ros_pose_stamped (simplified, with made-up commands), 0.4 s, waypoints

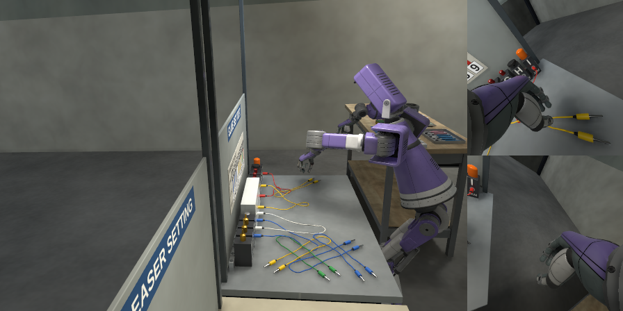R 458 -350 225, 0 0 -100, 98 -18 0, 26, tips 15 26 124, 24 67 125, 6 67 125, -10 40 66. L 550 -13 95, -2 -5 -100, -95 -30 3, 17, tips 15 -31 124, 25 -62 126, 6 -63 125, -10 -40 66. Base. Camera -379 1846 899, 59 -74 -32, -79 -61 -5
right_pose: {position: {x: 0.4580, y: -0.3503, z: 0.2245}, orientation: {x: -0.767, y: -0.641, z: 0.000, w: 0.001}}
right_gripper: {position: 0.0258}
right_thumb: {thumb_x: 0.0151, thumb_y: 0.0265, thumb_z: 0.1238}
right_index: {index_x: 0.0240, index_y: 0.0671, index_z: 0.1253}
right_middle: {middle_x: 0.0063, middle_y: 0.0674, middle_z: 0.1250}
right_ring: {ring_x: -0.0101, ring_y: 0.0400, ring_z: 0.0658}
left_pose: {position: {x: 0.5505, y: -0.0126, z: 0.0946}, orientation: {x: 0.805, y: -0.593, z: 0.009, w: 0.026}}
left_gripper: {position: 0.0165}
left_thumb: {thumb_x: 0.0149, thumb_y: -0.0311, thumb_z: 0.1239}
left_index: {index_x: 0.0247, index_y: -0.0624, index_z: 0.1257}
left_middle: {middle_x: 0.0062, middle_y: -0.0629, middle_z: 0.1249}
left_ring: {ring_x: -0.0098, ring_y: -0.0403, ring_z: 0.0660}
base: {forward: 0.0000, left: 0.0000, turn_left: 0.000}

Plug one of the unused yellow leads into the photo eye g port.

right_pose: {position: {x: 0.4579, y: -0.3505, z: 0.2246}, orientation: {x: -0.767, y: -0.641, z: 0.000, w: 0.001}}
right_gripper: {position: 0.0260}
right_thumb: {thumb_x: 0.0152, thumb_y: 0.0263, thumb_z: 0.1239}
right_middle: {middle_x: 0.0063, middle_y: 0.0675, middle_z: 0.1250}
right_ring: {ring_x: -0.0102, ring_y: 0.0401, ring_z: 0.0658}
left_pose: {position: {x: 0.5549, y: -0.0608, z: 0.0390}, orientation: {x: 0.699, y: -0.714, z: 0.015, w: 0.020}}
left_gripper: {position: 0.0254}
left_thumb: {thumb_x: 0.0149, thumb_y: -0.0267, thumb_z: 0.1242}
left_index: {index_x: 0.0246, index_y: -0.0666, index_z: 0.1256}
left_middle: {middle_x: 0.0063, middle_y: -0.0675, middle_z: 0.1254}
left_ring: {ring_x: -0.0098, ring_y: -0.0404, ring_z: 0.0662}
